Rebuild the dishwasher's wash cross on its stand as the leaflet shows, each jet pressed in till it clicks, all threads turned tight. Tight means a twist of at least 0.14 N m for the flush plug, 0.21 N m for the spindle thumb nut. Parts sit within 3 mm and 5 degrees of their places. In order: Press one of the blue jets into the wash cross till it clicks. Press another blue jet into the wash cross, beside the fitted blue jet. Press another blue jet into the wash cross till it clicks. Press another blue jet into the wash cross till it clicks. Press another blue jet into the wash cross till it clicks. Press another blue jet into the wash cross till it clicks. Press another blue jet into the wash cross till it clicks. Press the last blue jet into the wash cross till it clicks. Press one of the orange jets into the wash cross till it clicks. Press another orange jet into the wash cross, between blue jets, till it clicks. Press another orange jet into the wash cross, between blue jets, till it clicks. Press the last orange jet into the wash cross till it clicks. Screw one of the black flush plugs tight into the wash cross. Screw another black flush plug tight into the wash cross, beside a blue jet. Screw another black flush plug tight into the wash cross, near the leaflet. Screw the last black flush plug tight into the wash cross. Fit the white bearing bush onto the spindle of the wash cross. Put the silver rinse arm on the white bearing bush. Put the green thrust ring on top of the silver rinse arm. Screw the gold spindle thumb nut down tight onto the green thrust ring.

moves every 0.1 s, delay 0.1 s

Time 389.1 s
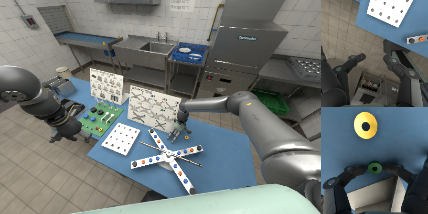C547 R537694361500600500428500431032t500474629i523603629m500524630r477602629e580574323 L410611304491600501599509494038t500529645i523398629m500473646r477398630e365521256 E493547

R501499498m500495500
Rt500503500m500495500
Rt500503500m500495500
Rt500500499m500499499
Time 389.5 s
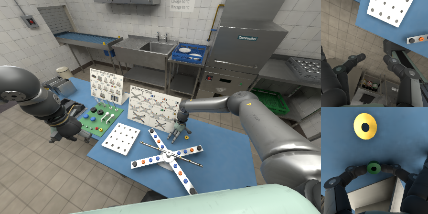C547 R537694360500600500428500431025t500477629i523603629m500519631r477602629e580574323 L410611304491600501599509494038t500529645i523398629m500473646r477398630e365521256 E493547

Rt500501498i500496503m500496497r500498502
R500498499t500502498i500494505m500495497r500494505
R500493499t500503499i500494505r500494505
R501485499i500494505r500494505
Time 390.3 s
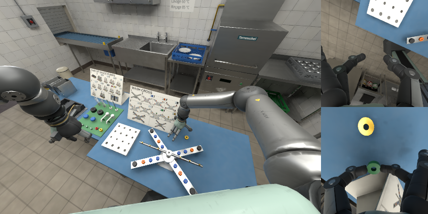C547 R535683360499600500428500431023t500477629i523591638m500518630r477592638e583568323 L410611304491600501599509494038t500529645i523398629m500473646r477398630e365521256 E493547

R469454480i500495503
R469455474i500494503
R472460465
R477467456
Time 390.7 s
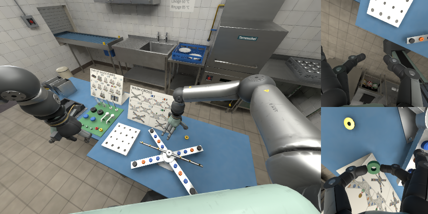C547 R521661348499600501428500431023t500477629i523583642m500518630r477591639e583555325 L410611304491600501599509494038t500529645i523398629m500473646r477398630e365520256 E493547

R484476449e497488502
R489483444
R492486444e492490502 Le501500502
R493488445499499499500e488486504
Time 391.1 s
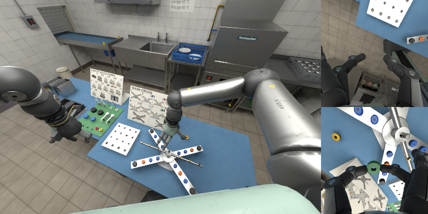C547 R515653328499600501428500431023t500477629i523582643m500518630r477591639e582552325 L410611304491600501599509494038t500529645i523398629m500473646r477398630e365521257 E493547

R495491455e485491503
R496494467e488497502
R499497482e494500501
hold
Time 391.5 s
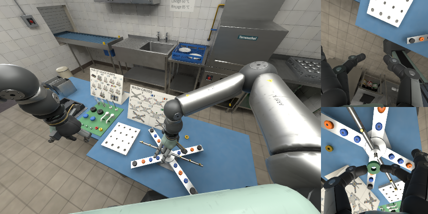C547 R512648311500600500429500430023t500477629i523582643m500518630r477591639e577547326 L410610304491600501599509494038t500529645i523398629m500473646r477398630e366520256 E493547

hold
hold
R501507498
R501515497
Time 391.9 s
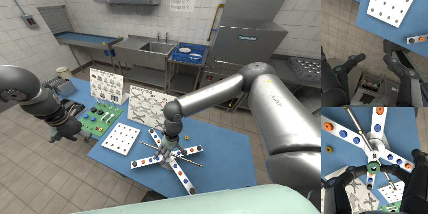C547 R512651310500600500429500430023t500477629i523582643m500518630r477591639e576548326 L410611304491600501599509494038t500529645i523398629m500473646r477398630e365520256 E493547

R501516498
R500514499
R501511499
R501508499
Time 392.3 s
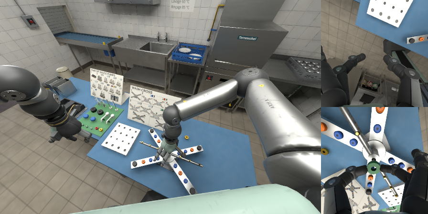C547 R512657310500600500429500430023t500477629i523582643m500518630r477591639e576552327 L410611304491600501599509494038t500529645i523398629m500473646r477398630e365520256 E493547

R501504499501500501500
R501501499
hold
hold
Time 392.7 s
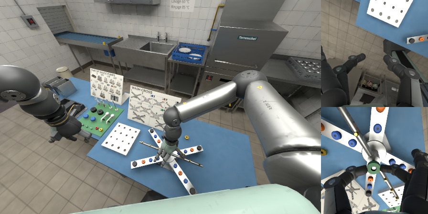C547 R512659310499600500429500430023t500477629i523582643m500518630r477591639e576554327 L410611304491600501599509494038t500529645i523398629m500473646r477398630e365520256 E493547

R501504499
R501508499
R501508499
R501507499
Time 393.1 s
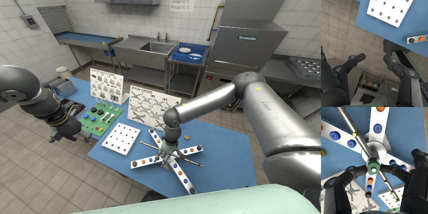C547 R512661310499600500429500430023t500477629i523582643m500518630r477591639e575556327 L410611304491600501599509494038t500529645i523398629m500473646r477398630e365520256 E493547

R501507499
R501506499
R501503499
hold
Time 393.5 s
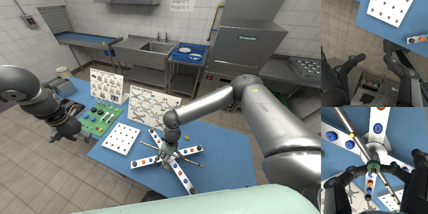C547 R512664310499600500429500430023t500477629i523582643m500518630r477591639e575558327 L410611304491600501599509494038t500529645i523398629m500473646r477398630e365520256 E493547

hold
Rt500501501i500501500m500497500r500501499
Rt500491510i500506497m500509510r500504497
Rt500472518i500513492m500532518
Rt500454515i500516489m500545515r500512491
Rt500457507i500515489m500541506r500510492
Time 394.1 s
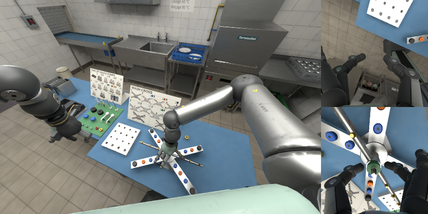C547 R512664310499600500429500430057t500462642i523591638m500537645r477592638e575558327 L410611304491600501599509494038t500529645i523398629m500473646r477398630e365520257 E493547

Ri500508494
Ri500504496m500514498
Rt500495499m500508499r500503497
hold
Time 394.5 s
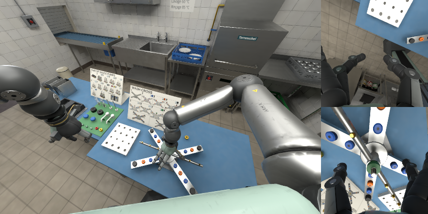C547 R512664310499600500429500430126t500426646i523601630m500571647r477601631e575558327 L410611304491600501599509494038t500529645i523398629m500473646r477398630e365520256 E493547

R502492499t500502500m500495500
R502479499t500507500i500501500m500490500r500502498
R504475502500494500500t500509499m500489499e505478501
R509481508499485500500t500510499m500490499
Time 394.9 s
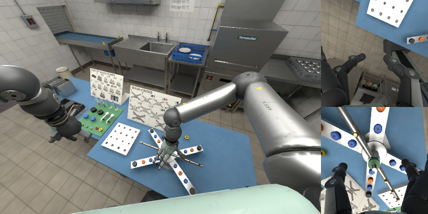C547 R513658310499600500429500429118t500430646i523603628m500566647r477600632e576556326 L410611304491600501599509494038t500529645i523398629m500473646r477398630e365520256 E493547

R513488512499478500500t500509499m500491500
R515493513499476501500t500508499m500490500
R515497513499476501500t500507500m500489500
R515500514500475500500t500507500m500489500
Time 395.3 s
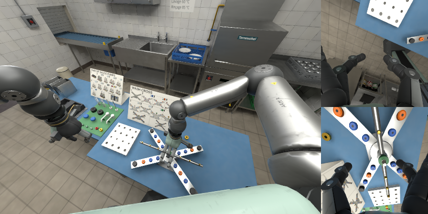C547 R518654315499600499456498410096t500441645i523603629m500554647r477600632e582549325 L410611304491600501599509494038t500529645i523398629m500473646r477398630e365520257 E493547

R515501514500474500500t500507500m500489500
R514501513499475500500t500508500m500488500
R515501513499475500500t500508500m500488500e510494496
R515501513499474500500t500509500m500488500e507492497
